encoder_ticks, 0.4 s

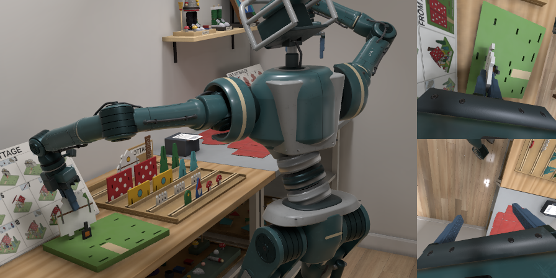R joints 149 59 -112 97 -57 116 -105, 361 -328 1257, 1 0 -100, 58 82 0, 110. L joints 55 97 -74 76 -66 82 -93, 285 601 910, -5 -30 -95, -92 -35 16, 6. Torso joints 405. Base. Camera -1243 1032 1510, 83 -49 -26, -51 -86 -3
3743,2722,776,3156,1401,3363,855,110,2671,3154,1203,2916,1299,2981,991,6,405,0,0,2048

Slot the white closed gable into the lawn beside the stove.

3743,2722,776,3156,1401,3363,855,110,2663,3152,1193,2923,1299,2957,993,1,405,0,0,2048
